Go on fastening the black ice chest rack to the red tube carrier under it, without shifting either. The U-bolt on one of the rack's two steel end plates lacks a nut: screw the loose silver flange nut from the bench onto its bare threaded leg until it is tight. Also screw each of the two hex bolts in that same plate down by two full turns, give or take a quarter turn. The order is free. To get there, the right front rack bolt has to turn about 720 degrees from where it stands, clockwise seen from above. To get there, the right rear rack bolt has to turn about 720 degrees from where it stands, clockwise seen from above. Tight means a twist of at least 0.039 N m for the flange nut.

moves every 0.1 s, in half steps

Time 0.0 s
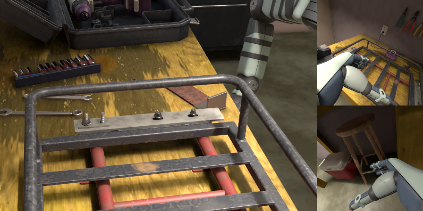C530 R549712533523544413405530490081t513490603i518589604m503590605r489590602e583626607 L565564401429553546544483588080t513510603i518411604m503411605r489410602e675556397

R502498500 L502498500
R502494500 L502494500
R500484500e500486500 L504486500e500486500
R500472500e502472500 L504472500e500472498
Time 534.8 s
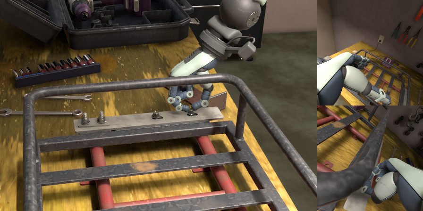C530 R522624461509598481400509497000t514530591i516546593m506538553r491536547e563519506 L565532400429553546544483588080t513510603i518411604m503411605r489410602e675523397

Rt500499500i500501500
R502502502
Rt500498500i500502500
Ri500502500
Rt500494500i499506500
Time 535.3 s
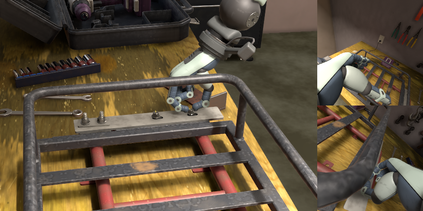C530 R522624461510598481400509497002t514529591i516548593m506538553r491536547e563520507 L565532400429553546544483588080t513510603i518411604m503411605r489410602e675523397

R500498502500498500500t500493500i499509499m500499504r500499504
R500498500500488500500t500496500i499506499m500498506r501498505
R500498500500474502500m500499506r501498506
R500498502500458500500m500500505r500499504
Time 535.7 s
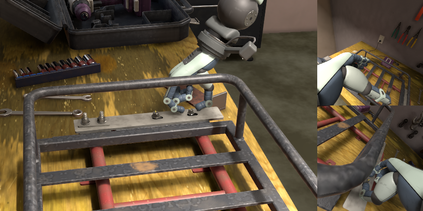C530 R522624460511598482401509491010t514523590i515555592m506536557r492535551e562519508 L565532400429553546544483588080t513510603i518411604m503411605r489410602e675523397

R500498502498446500500m500500504r500499503
R500498502498438500500r500500502
R498498502500434500500
R498498500500432500500
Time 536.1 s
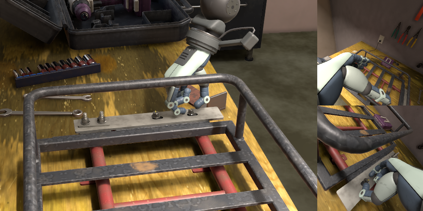C530 R522624460518598489417510446010t514523591i514555592m506536562r492534555e556520518 L565532400429553546544483588080t513510603i518411604m503411605r489410602e675523397

R500500498498432500500
R502498498498432500500
R502498500500434500500
R502498500500440500500
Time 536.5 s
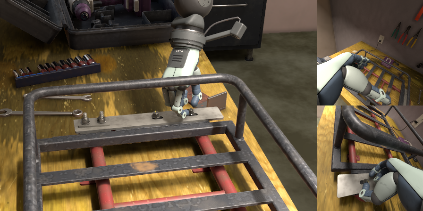C530 R522624460522598499454510412010t514523591i514555592m506536562r492534555e550524523 L565532400429553546544483588080t513510603i518411604m503411605r489410602e675523397

R502500500498448500500
R502500500498460500500
R502498500500474500500
R502498502500488500500
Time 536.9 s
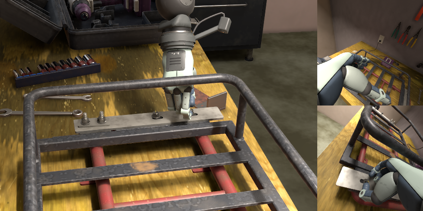C530 R522624459521598505482509402010t514523591i514555592m506536562r492534555e547528523 L565532400429553546544483588080t513510603i518411604m503411605r489410602e675523397

hold
hold
hold
R502500502500502500500t500502500i500498500
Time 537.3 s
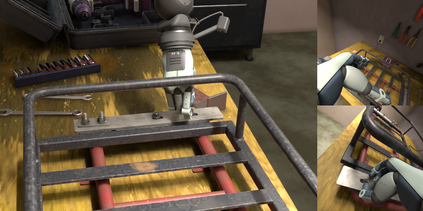C530 R522624460521598506485509402010t514523591i514555592m506536562r492534555e547528523 L565532400429553546544483588080t513510603i518411604m503411605r489410602e675523397

R502502502500506500500t501505500i501495500
hold
Ri501495500
R500498502i500495500
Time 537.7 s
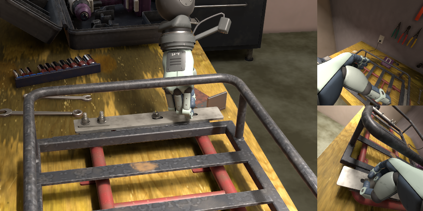C530 R522624460521598505482509402002t515528591i515550592m506536562r492534555e547528523 L565532400429553546544483588080t513510603i518411604m503411605r489410602e675523397

Rt500501500i500495500
Rt500502500i501495500
Rt500503500i500499500
Rt500504500
Rt500504498i500495497
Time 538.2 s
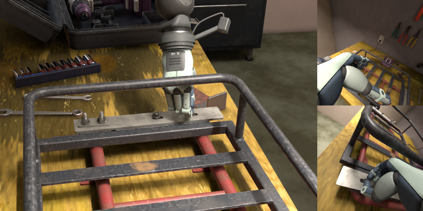C530 R522624460521598505482509402000t515530591i515547592m506536562r492534555e547528523 L565532400429553546544483588080t513510603i518411604m503411605r489410602e675523397

R502500502500508502500i501494497m500500499r500500499
R502500502500516502500i501493496m500500498
R502498504500518500500t500505497r500500498
R502498504500516500500t501506497i502493497m500500498
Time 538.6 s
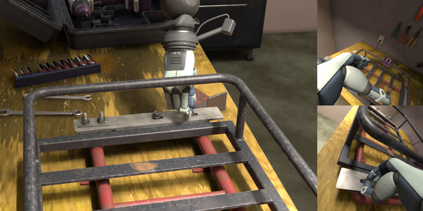C530 R522624460521598503472509404000t514530591i515546592m506536560r492534554e548527523 L565532400429553546544483588080t513510603i518411604m503411605r489410602e675523397

R502498504500510500500i501492496r500500498
Rt501507496m500500498
Rt502508496i502491495
hold
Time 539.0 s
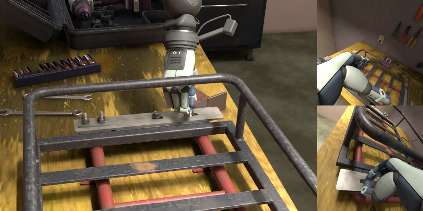C530 R522624460521598502469509405000t514530591i516546593m506536559r492534552e548526524 L565532400429553546544483588080t513510603i518411604m503411605r489410602e675523397

Rt501509495i501490494
Rt501511494i497490493r500501499
Rt503511494m500500499
Ri500488492r500501499
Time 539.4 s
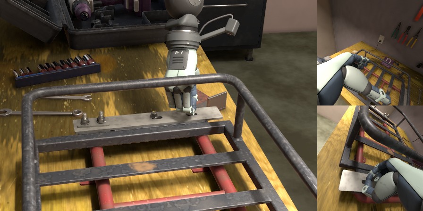C530 R523624460521598502469509405000t514533589i517541590m506536558r492535551e548526524 L566531400429553546544483588080t513510603i518411604m503411605r489410602e675523397

Rt503511494i502491494r500500499
Rt502511494i502490494m500500499
Rt502512494i502490493
R496500504t502513493i502489493
Rt503514492i503489492
Rt503515492i503488491
Rt503515491r500500499
Rt503516490i503487490m500501499
hold
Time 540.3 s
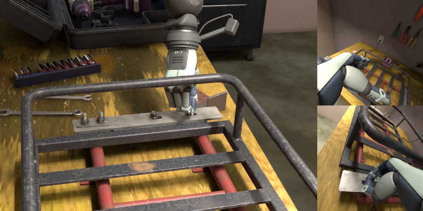C530 R523624460521598502469509405000t514533590i516541591m506536557r492535550e548526524 L565532400429553546544483588080t513510603i518411604m503411605r489410602e675523397

Rt503517489i503486489
Ri503486488
Rt504518489m500500499
R496500504t504518488i504485487r500501499
Rt504519488
Rt504519487i504484486
Rt504520486
Ri504483485
Rt504521485m500500499
Ri504482484r500500499
Rt505522484i505482483
hold
hold
Rt505522483
Ri505481482
Rt505523482i505481481m500500499
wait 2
R498500502t504520485i504483484m500500501
R500500502t502510493i501494493m500500504r500499503
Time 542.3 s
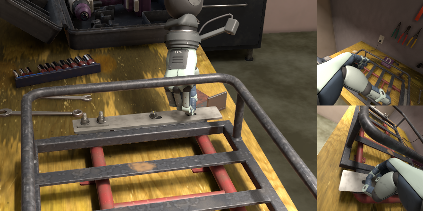C530 R523624460521598502469509405000t514534590i516541591m506537553r492536548e548526524 L565532400429553546544483588080t513510603i518411604m503411605r489410602e675523397

Rt501496499i499508499m499498506r500498506
R502498502t500490502i498514501m499499507r500498507
Ri498512502m500500505
R502498502t500493501i498508501m500501503
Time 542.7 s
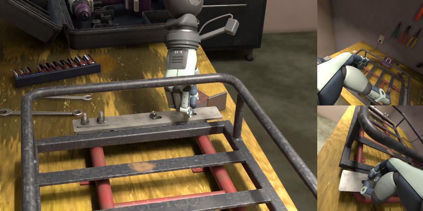C530 R523624460521598502469509405002t514529591i516551591m505536560r492534554e548526524 L565532400429553546544483588080t513510603i518411604m503411605r489410602e675523397

Ri499502500
hold
hold
R500500502500496500500
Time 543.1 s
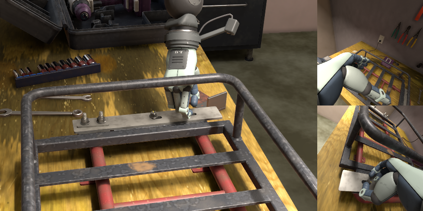C530 R523624460521598502470509405009t515524591i515555591m505537562r492533555e548526524 L565532400429553546544483588080t513510603i518411604m503411605r489410602e675523397

R496500502500492500500
R494498502500488500500
R494498502500488500500
R494498502500490500500
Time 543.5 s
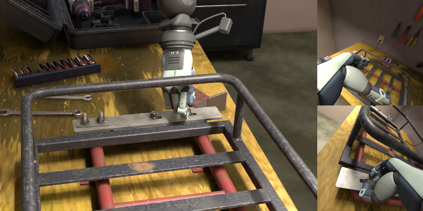C530 R521624460521598505477509403009t515524591i515555591m505537562r492533555e547527523 L565532400429553546544483588080t513510603i518411604m503411605r489410602e675523397

R496500502500490500500
hold
R502498500
hold
hold
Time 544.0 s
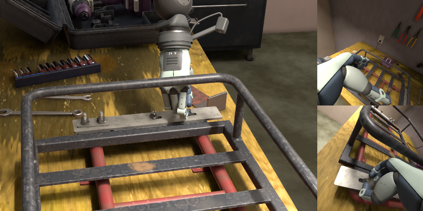C530 R521624460521598505481509402009t515524591i515555591m505537562r492533555e547528523 L565532400429553546544483588080t513510603i518411604m503411605r489410602e675523397

R502500502t500502500i500498500
R504500502t500505500i501495500
hold
Ri501495500
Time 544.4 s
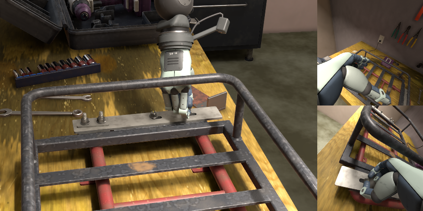C530 R521624460521598505481509402002t515529591i515550592m505537562r492533555e547528523 L565532400429553546544483588080t513510603i518411604m503411605r489410602e675523397

Ri500495500
Ri500495500
Rt500502500i501495500
Rt500503500i500499500
Rt500500499i500499499
Rt500504497i500496497m500500499r500500499
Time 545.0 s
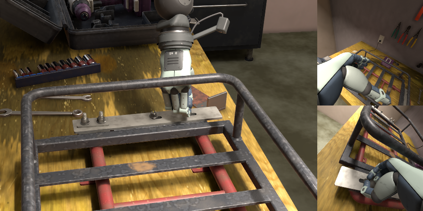C530 R521624460521598505481509402000t515530591i516546592m505537562r492533555e547528523 L565532400429553546544483588080t513510603i518411604m503411605r489410602e675523397

R502500502498508500500i501494497
R500500504500514500500m500500498r500501498
R502498504500518500500t501505498
R502498504500518500500t501506498i501494497
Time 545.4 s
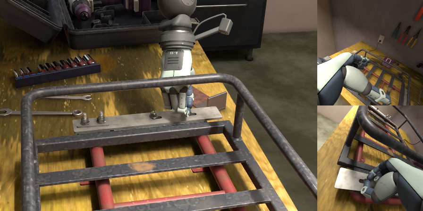C530 R521624460521598503472509404000t514530590i516546592m505537560r492534553e547527523 L565532400429553546544483588080t513510603i518411604m503411605r489410602e675523397

R502500504500510500500t501507497i501493496m500500499r500500499
hold
Rt502508496i502492495m500500499r500500499
hold
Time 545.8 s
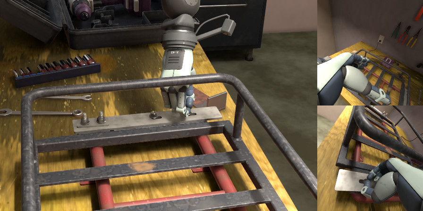C530 R521624460521598502468509406000t514530590i516546592m505537559r492534552e548527524 L565532400429553546544483588080t513510603i518411604m503411605r489410602e675523397

Rt502509495i502490494m500500499r500500499
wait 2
Rt502511495i502488493m500500499r500500499
hold
Rt503512494i503487492m500500499
